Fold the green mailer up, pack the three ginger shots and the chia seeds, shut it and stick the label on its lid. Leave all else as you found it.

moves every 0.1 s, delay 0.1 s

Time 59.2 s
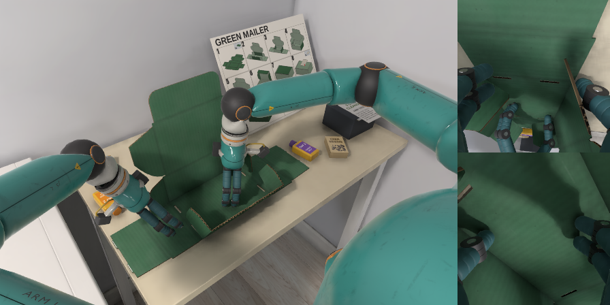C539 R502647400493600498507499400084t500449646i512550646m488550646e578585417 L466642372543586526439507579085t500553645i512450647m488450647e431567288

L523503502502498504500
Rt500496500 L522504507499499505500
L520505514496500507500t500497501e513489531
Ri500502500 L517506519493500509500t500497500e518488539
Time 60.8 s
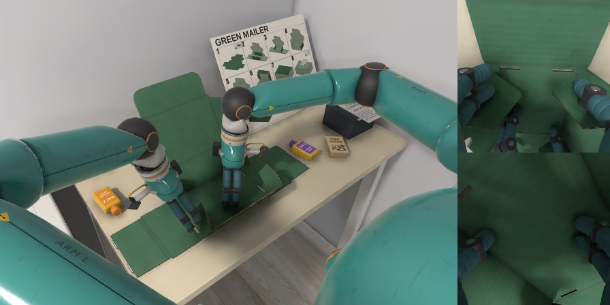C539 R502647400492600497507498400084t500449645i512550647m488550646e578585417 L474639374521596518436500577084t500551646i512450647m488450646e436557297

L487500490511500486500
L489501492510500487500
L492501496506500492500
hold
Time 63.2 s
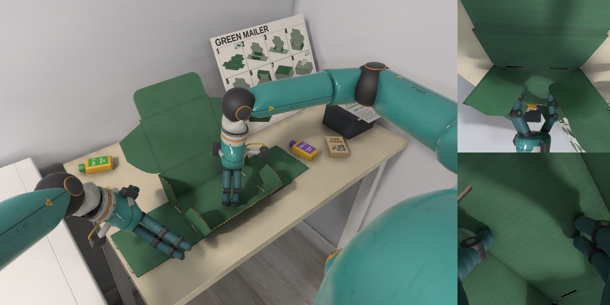C539 R502647400493600498507499400084t500449646i512550646m488550646e578585417 L465638366551574543437500577126t500601627i512399630m488398629e428570272

L500502502500500499500
Ri500500501 L505509506502501496500
L511516511504502494500e500516508
L514519513505502493500e501521511
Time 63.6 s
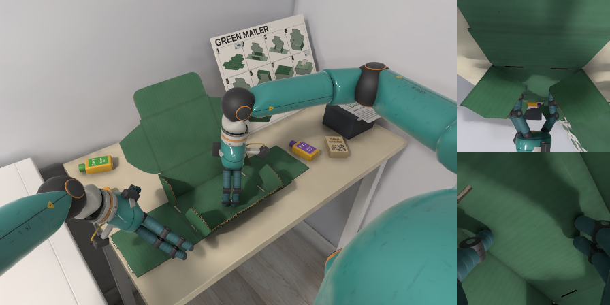C539 R502647400493600498507498400085t500449645i512550647m488550646e578585417 L467640368555572544437500578126t500601626i512399629m488398629e428572273

L514517512505502493500e501523508
Rt500497501 L511512509503502495500e501516507
L508507508
L507503508
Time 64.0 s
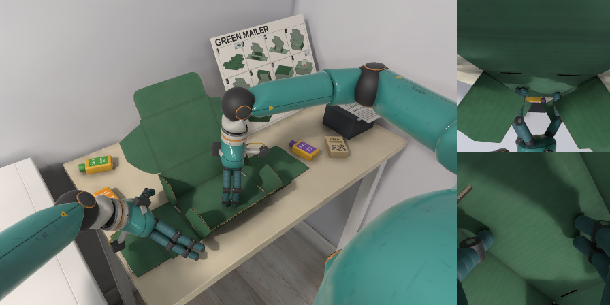C539 R502647400493600497507498400084t500449645i512550647m488550646e578585417 L472646372561564546440500580126t500601626i512399629m488398629e428580277

L506503506
L506504506
L506503506
L506502507
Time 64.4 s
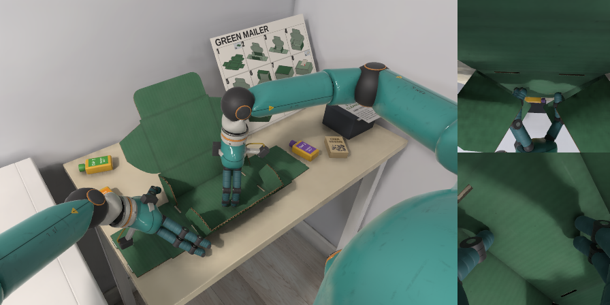C539 R502647400493600498507498400084t500449646i512550647m488550646e578585417 L475647375561564546440500580126t500601626i512399629m488398629e428581280

L506502506
Ri500500499 L504502504
hold
hold
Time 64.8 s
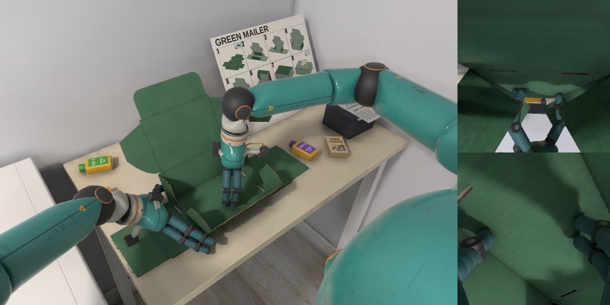C539 R502647400493600498507498400084t500449646i512550647m488550646e578585417 L477647376561564546440500580126t500602625i512399629m488398629e429581282

hold
Ri500499500 L499499501i500510506m500509506
L499498501i500513508m500513508
Rt500498501i500499501 L499498501i500513508m500512508
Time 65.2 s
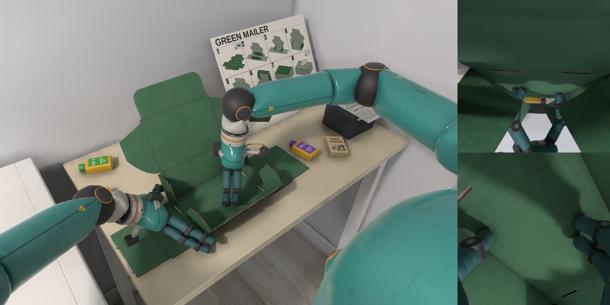C539 R502647400493600498507499400085t500449645i512550646m488550646e578585417 L477647376561564546440500580126t500602625i512404633m488402632e429581282

L498498501i500511507m500498498
L498498501i500512508
L498498501i500511507
L497499500t500497503i500501500m500502502
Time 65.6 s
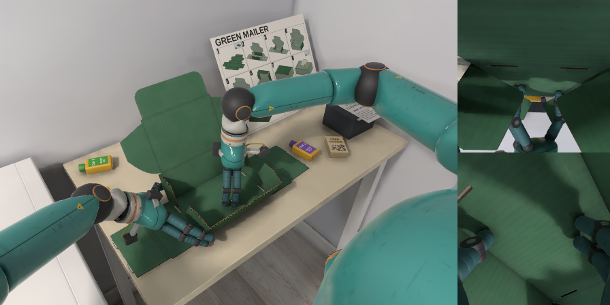C539 R502647400493600498507499400084t500449646i512550647m488550646e578585417 L477646376561564546440500580126t500602626i512416641m488405633e429581282

L497499500t500489508i500505501m500510506
L498499501500501500500t500482512i500512503m500517509
Rt500498500 L498499501t500480512i500515505m500517509
L498499500t500479511i500518506m500522509
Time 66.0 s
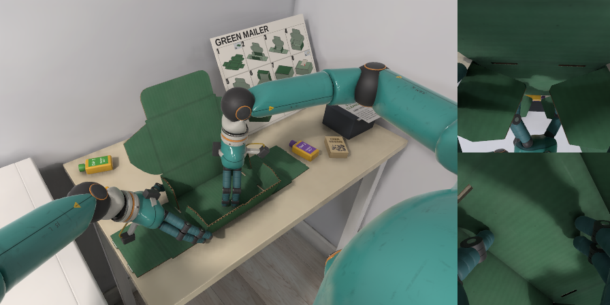C539 R502647400493600498507499400084t500449646i512550647m488550646e578585417 L476645376562564546440500580126t500591633i512428645m488414638e429580281

L498500500t500480510i500518506m500519508
L499500500500500500500t500483508i500518505m500516506
Ri500499500 L499501500t500480508i500520503m500516506
Lt500480508i500520502m500515506
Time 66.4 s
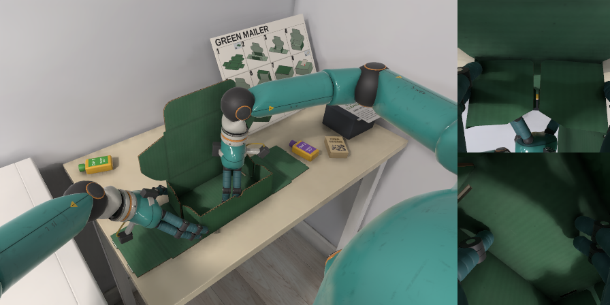C539 R502647400493600498507498400085t500449645i512550647m488550646e578585417 L475644375562564546441500581126t500579641i512439650m488428645e429580280

Lt500478508i500520501m500517506
L500502502t500481507i500517500m500515505
Lt500488505i500511500m500508503
R501507502t500495501i500504501m500503500 Lt500494503i500506499m500504501
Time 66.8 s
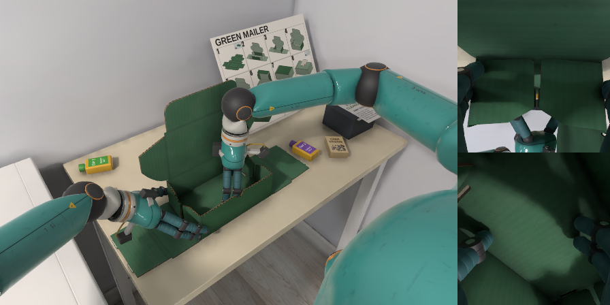C539 R502647400492600498507498400085t500448645i512549646m488550646e578585417 L475643375561564546440499580126t500579643i512442649m488428647e428579280

R501489501t500486501i500514501m500512501 Lt500496502i500498499m500504501
R501468500t500478499i500523499m500517500 Lt500497501i500496499m500503501
R502452500t500484499i500515499 Lt500498501i500495499m500502501
R507451500t500489498i500506499 Lt500499501i500495499m500503502
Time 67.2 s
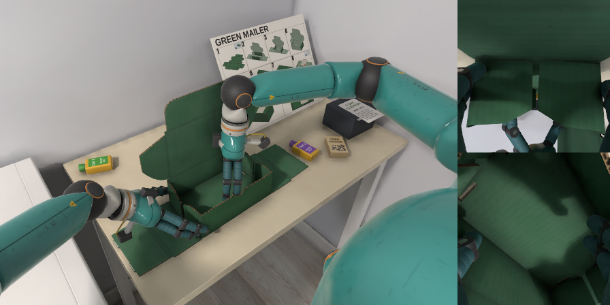C539 R502638400493600496508496400116t500432646i512566647m488564647e579582418 L475644376561564546440500580126t500579643i512442648m488426646e428579280

R519461506498499501500t500497500 Lt500495503i500501499m500508501
R531472513498500502500t500503500 Li500502499m500506500
R540481520497502502500t500505500e547488505 Lt500498501i500485498m500495498
R542489523496503502500t500504500e550491502 Li500484499m500492499
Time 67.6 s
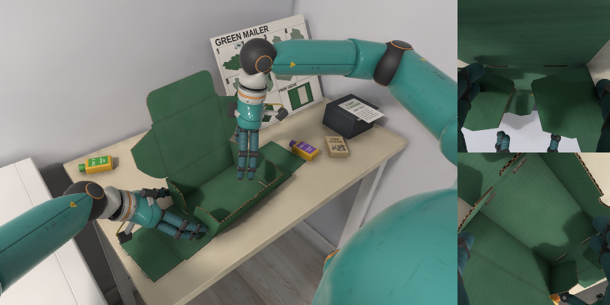C539 R512623404491599493508494400123t500428645i512568646m488567646e587574420 L475644376562564546440500580121t500575645i512441647m488433647e428580280

R539496524496504502500e547495499 Li500487499m500493499
R532502522497503502500
R519507515499496502500
R505510508502487501500
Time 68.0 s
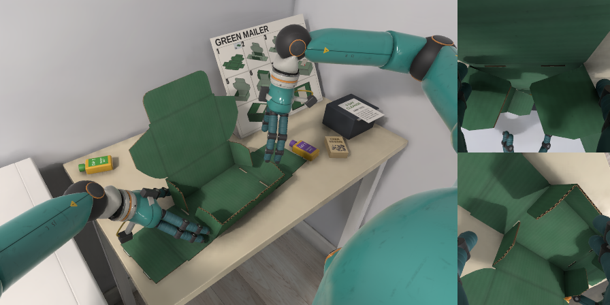C539 R527621414487599489504489401120t500431645i512568646m488567646e607571420 L475644376562564546441500580126t500576645i512425646m488425646e429579280

R497511503503483501500
R495512501503482501500
R494512501503482501500
R494512501503483501500
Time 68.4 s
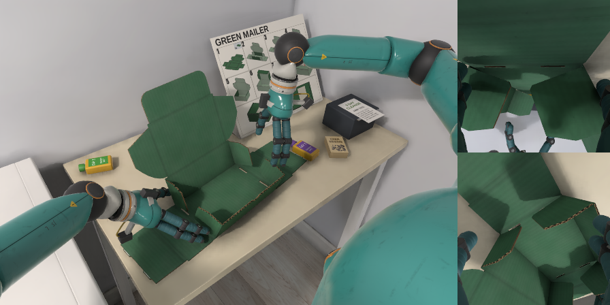C539 R526626416488599489529493405120t500431645i512568646m488567646e608573420 L475644376562564546441500580126t500576645i512425646m488425646e429579280

R494512501503483501500
R494512501503482501500
R494512501503482501500
R495514501503484501500
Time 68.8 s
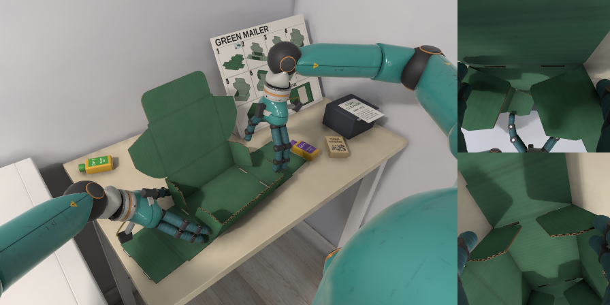C539 R523631416489599491554498416120t500431645i512568646m488567646e604576421 L475644376562564546440500580126t500576645i512425646m488425646e429579280

R496524500502490501500
R497533499500495500500
R495529496500495500500
R492519494500492500500 L500500499
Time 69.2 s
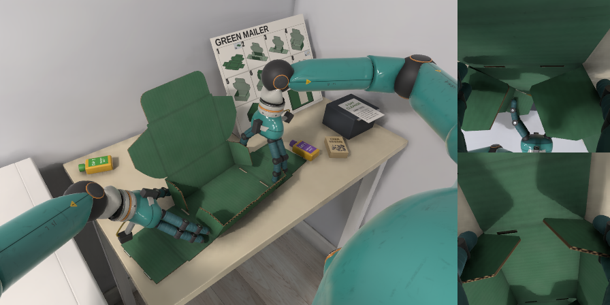C539 R522642416490599491565499424120t500431645i512568646m488568646e602582420 L475644376562564546440500580126t500576645i512425646m488425646e429579280

R491509493500494500500 L497500497
R492503493 L493500495
R492501493m500501500 L491500493
R491500493 L491500493
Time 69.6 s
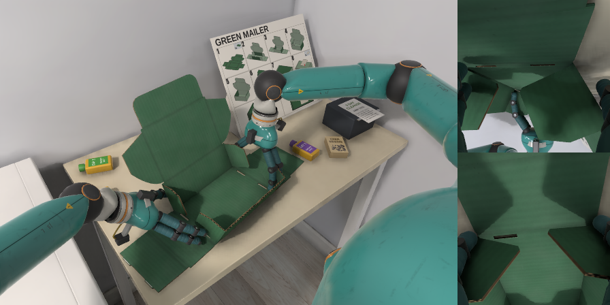C539 R518646413490599490570500429120t500431645i512568646m488568646e598585420 L473644374562564546441500580126t500576645i512425646m488425646e428579279

R491500493 L492500494
R492500494 L492501494
R492500494 L492501494
R492500494 L491500493
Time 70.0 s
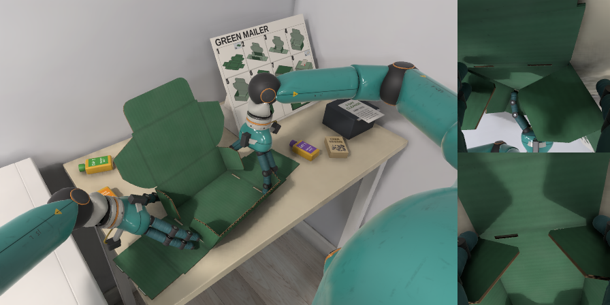C539 R514646410490599490570500429120t500431645i512568646m488568646e595585420 L470644371562564546441500580126t500576645i512425646m488425646e428579276

R492500493e492498500 L491500493
R492500493 L492500494
hold
hold
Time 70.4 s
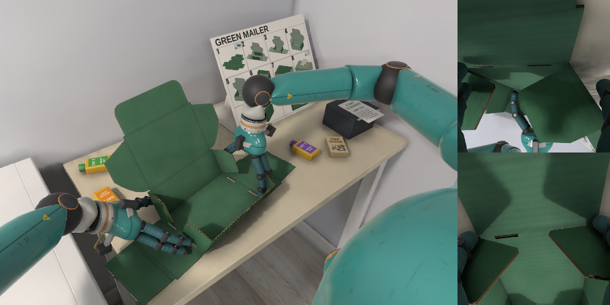C539 R511646407490599490570500429121t500431645i512568646m488568646e591585420 L466644368562564546441500580126t500576645i512425646m488425646e428579273

R500500500
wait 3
L500500499
R500499499 L500499499
hold
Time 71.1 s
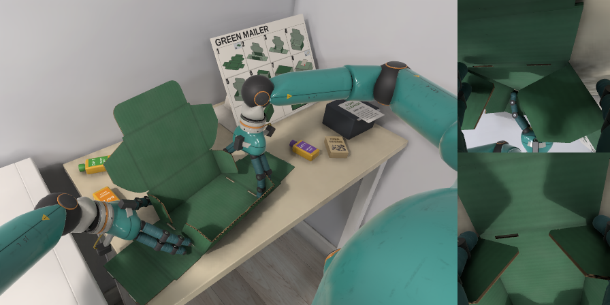C539 R511646407490599490570500429120t500431645i512568646m488568646e591585420 L466644368562564546441500580126t500576645i512425646m488425646e428579272

hold
hold
R510492506500507500500t500509500i500491500m500491500
R518484511499515500500t500512500i500488500m500487500
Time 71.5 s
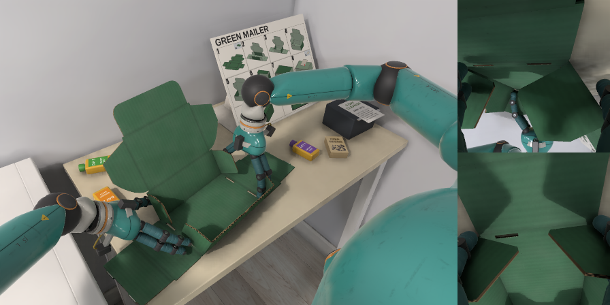C539 R511645407490599490570500429120t500431645i512568646m488568646e590585420 L466644368562564546441500580126t500576645i512425646m488425646e427579272

R518486510498519499500t500511500i500488500m500488500
R514493505497519498500t500507500i500488500m500488500
R511496502497518498500t500505500i500488500m500488500
R510496502498518499500t500504500i500488497m500488497
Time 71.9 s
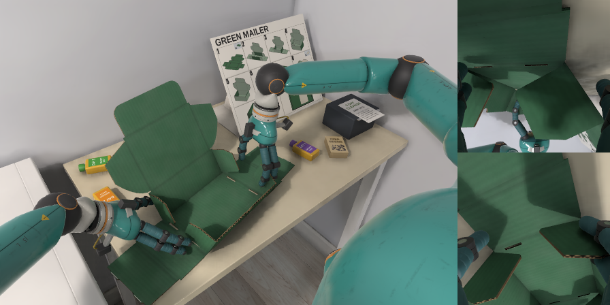C539 R518640411489599490547496412091t500444646i512552647m488552647e598582421 L466644368562564546441500580126t500576645i512425646m488425646e427579272

R510495502498518499500t500506500i500488492m500488492
R511496502497518499500t500508500i500487486m500486485
R511496502497518498500t500509498i500493492m500493492
R510496502497518498500t500509493i500496493m500496493
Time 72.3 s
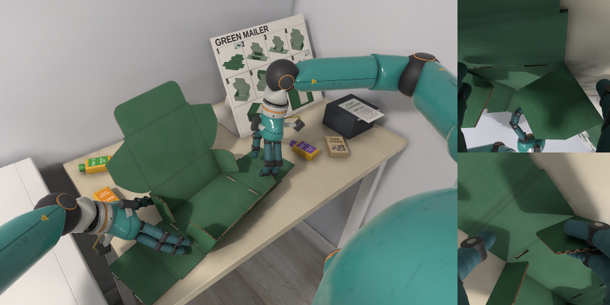C539 R523638411488599490521492402066t500452646i512535636m488534636e604580421 L466644368562564546441500580126t500576645i512425646m488425646e427579272

R510496502497519499500t500509490i500498496m500498496
R510496501497519499500t500509488
R511496502497518498500t500504494
R510496503497518498500t500503495
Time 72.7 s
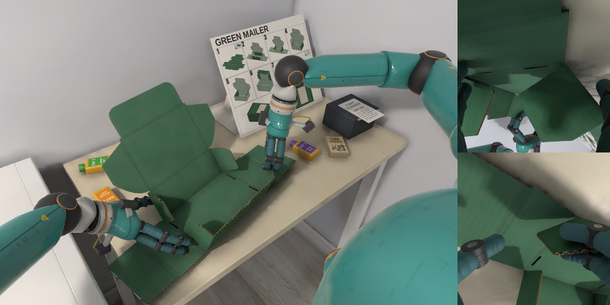C539 R527636412487599489492488401051t500464634i512532631m488532631e609579420 L466644368562564546441500580126t500576645i512425646m488425646e427579272

R508497505497518499500t500502497
R507499507497518499500t500507501i500494498m500493498e509494498
R506501511496519498500t500514498i500489496m500488496
R504502513496518498500t500498501i500502500m500501500
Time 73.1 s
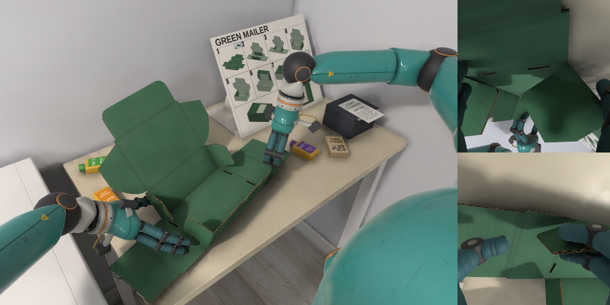C539 R531635415486598489465484408043t500469632i512529630m488530630e613577420 L466643368562564546441500580126t500576645i512425646m488425646e428579272

R504504513497518498500t500495498
R503502514497518499500i500509503m500508502
R504501514497518499500i500506501m500505501
R504503513496518499500i500505501
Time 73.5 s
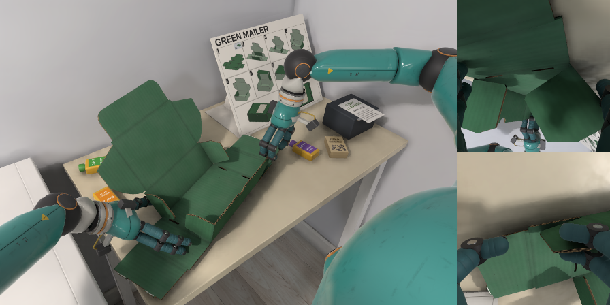C539 R532636420485598487444481419047t500467630i512531631m488532631e614577419 L466644368562564546440500580126t500576645i512425646m488425646e428579272

R503509511497516499500i500503500
R502514510498513499500i500501500
R501511506499508499500m500498500 Li500501500
Ri500499500m500497500
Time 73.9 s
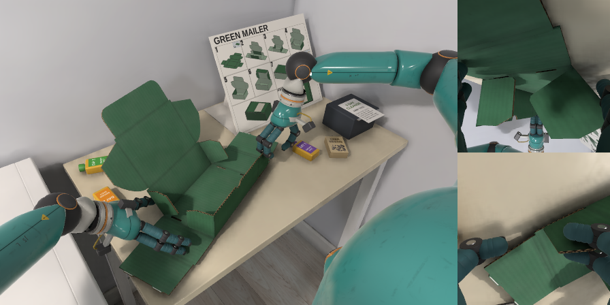C539 R533641425484598487425479437052t500467630i512535631m488536631e616578419 L466644368562564546441500580126t500576645i512425646m488425646e428579272

Rm500496499 Li500500499
Ri500498500m500496499 Li500499500
Rm500496499
Rm500496499
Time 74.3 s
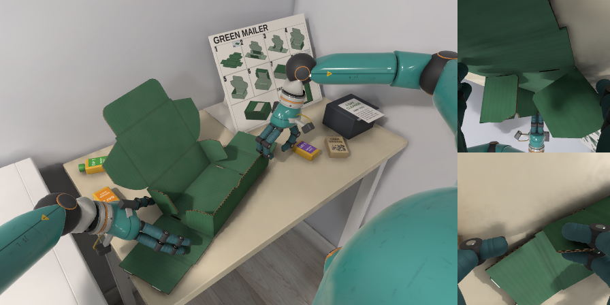C539 R533641425484598487425479438050t500467630i512533631m488534631e616579419 L466644368562564546441500580126t500576645i512425646m488425646e428579272

R501496500i500499500
R500491500i500499499m500497499
R500489500
R500489500m500498499
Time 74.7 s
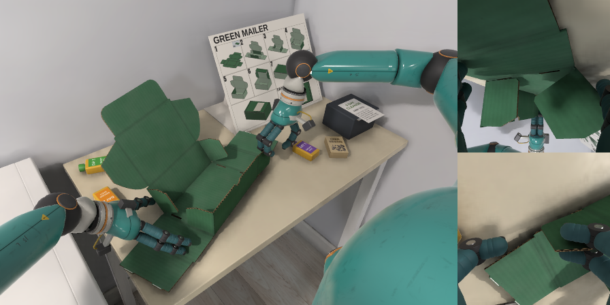C539 R533639425484598487425479438048t500467630i512532631m488532631e616578419 L466644368562564546441500580126t500576645i512425646m488425646e428579272

R501485500
R502481499
R502479499
R502480499
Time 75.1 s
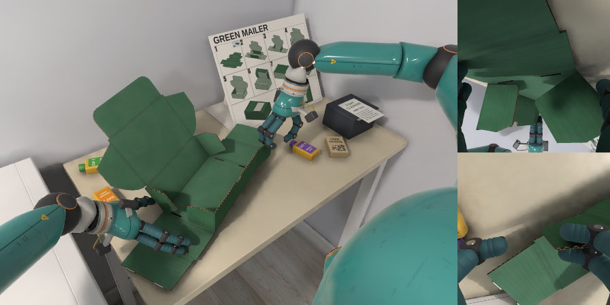C539 R534632425484598487424480438048t500467630i512532630m488531630e616575419 L466644368562564546440500580126t500576645i512425646m488425646e428579272

R501488500m500501501
R500496500m500502501
hold
hold
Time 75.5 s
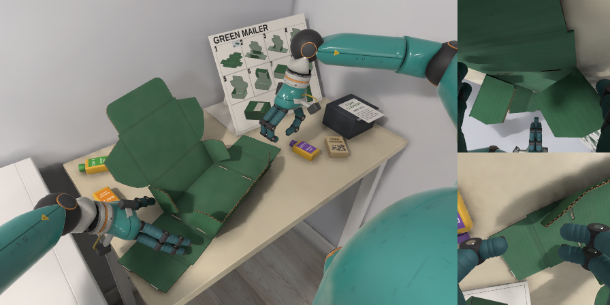C539 R534627425484598487424480438048t500467630i512532630m488531631e617573419 L466644368562564546441500580126t500576645i512425646m488425646e428579272

hold
hold
R499499496502492500500t500501500i500499501m500499500 L494492495497500505500
R498498492505485500500t500505500i500495501m500495500 L488483489493500510500
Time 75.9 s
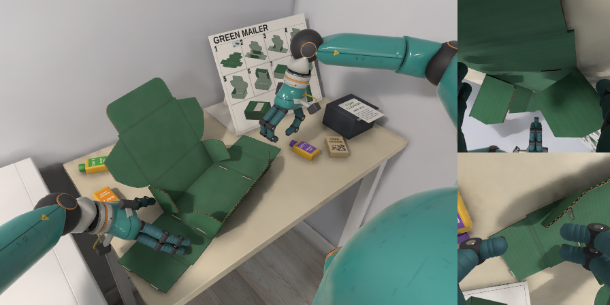C539 R534627425484598487425480437048t500467630i512532630m488532631e617573419 L466644368561565545441500580126t500576645i512425646m488425646e428579272

R497497490506483501500i500495500 L488480487491498512500
R498497490506483500500i500495500m500495500 L491483486491497513500
R498497490507483500500t500505500i500495500m500495500 L493483485491497513500
R498497490507483500500i500496500m500496500 L495482485491497512500
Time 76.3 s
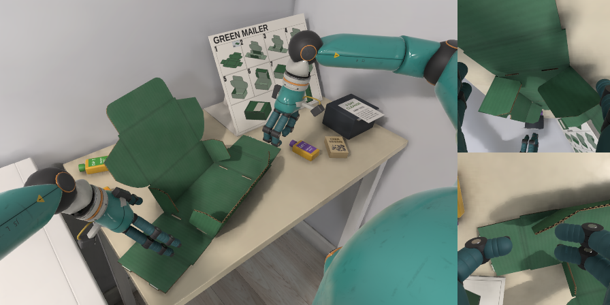C539 R533626421486599491442485420039t500471630i512527631m488527631e615573419 L462637362549578538439500579126t500576645i512425646m488425646e428567270

R497497490506483501500t500504500 L498480483490498512500
R497497490506483501500t500503498i500496498m500496498e499494500 L500479483491500511500
R498497490506483500500t500501500i500499500m500499500e499494500 L504478487492500510500
R498497490506483500500t500502499i500497499m500497499 L508477491493500509500
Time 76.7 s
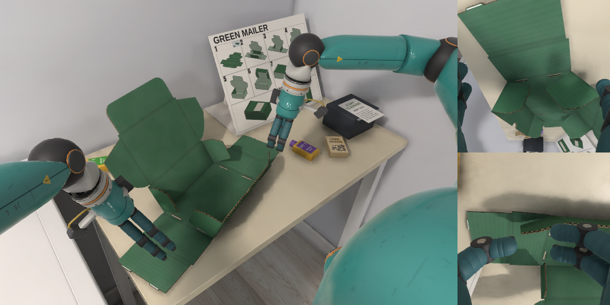C539 R532625416486599498468494406029t500476629i512522630m488522630e615571419 L460627354532591527436500577126t500576645i512425646m488425646e430557268

R497498490506482500500t500500501i500501501m500501501 L512476497493500508500
R498498490506483500500 L513478501494500507500
R498497491507483500500 L509485502
R498497490506483500500 L503495500499501501500
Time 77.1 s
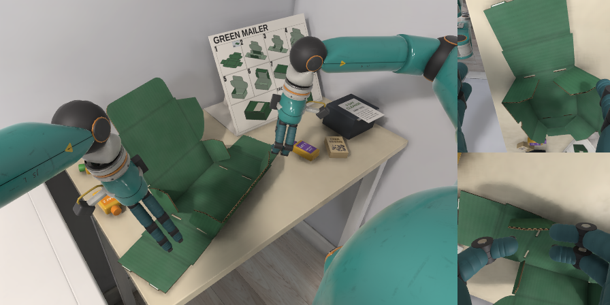C539 R531624412486599504493503400029t500476630i512522631m488522631e613571419 L465618353521596518436500577126t500576645i512425646m488425646e432550272

R496499489506483500500 L500500499
R496500489506483501500
R495502489506483501500
R494504488506483500500
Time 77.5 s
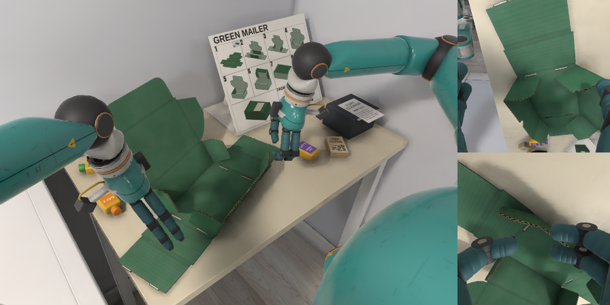C539 R530623408483598510519513403029t500476630i512523631m488523631e612571420 L465617353521596518436500577126t500576645i512425646m488425646e432549272

R493505488506483500500
R493505488506483500500
R493506487506482500500
R493506487507482501500
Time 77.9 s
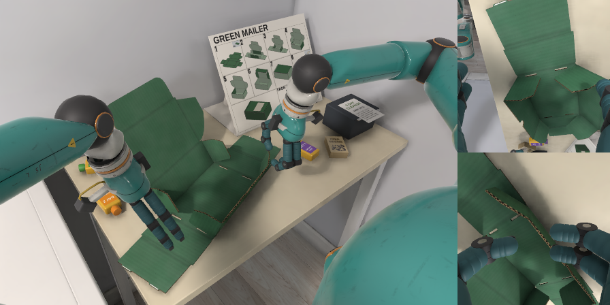C539 R527625403480597513541521411029t500476630i512523631m488523631e609572420 L465617353521596518436500577126t500576645i512425646m488425646e432549272

R493505488507483501500
R493505488506483500500e493500502
R493505488506483500500 Le501499500
R493505488506483501500
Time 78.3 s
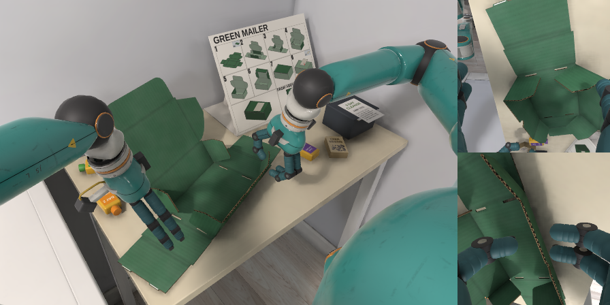C539 R524628397475595517565530430029t500476630i512523631m488523631e605573420 L465617353521596517436500577126t500576645i512425646m488425646e432549272

R493504488506483501500
R493507489506484500500
R493512494504490500500
R494517500
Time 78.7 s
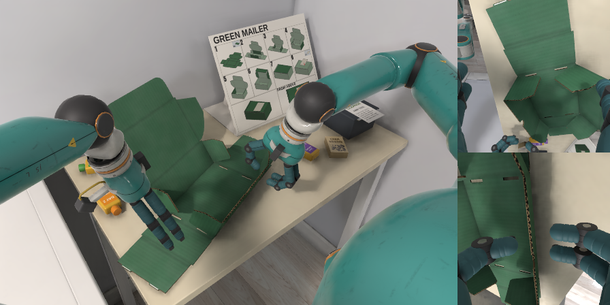C539 R521630392470593519579536450029t500476630i512523631m488523631e602575421 L465617353521596518436500577126t500576645i512425646m488425646e432549272

R494519504
R494519505
R494520505
R494518504
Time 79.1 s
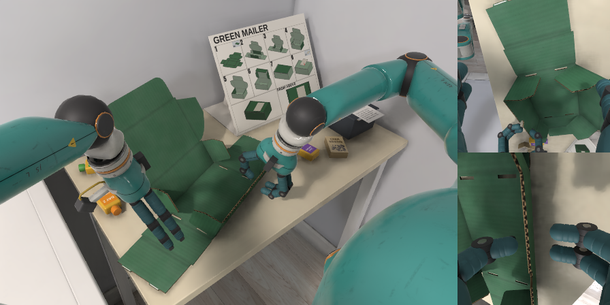C539 R518639394470593519580536451029t500476630i512523631m488523631e600580421 L465617353521596518436500577126t500576645i512425646m488425646e432549272

R496511502
hold
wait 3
R500501500
Li500501500m500501500
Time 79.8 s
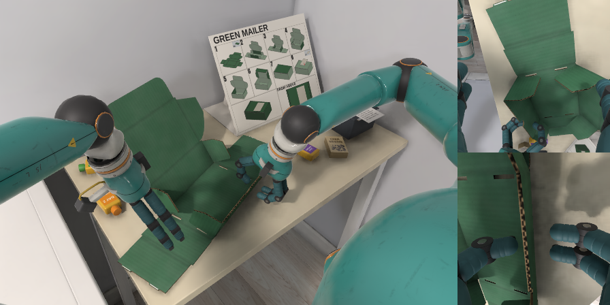C539 R517643394469593519580536451029t500476630i512523631m488523631e599584420 L465617353521596518436500577126t500576645i512425646m488425646e432549272

hold
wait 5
R500499500499500499500t500505500i500495500m500495500
R499499501498500498500
R498500502498500498500i500495500m500495500
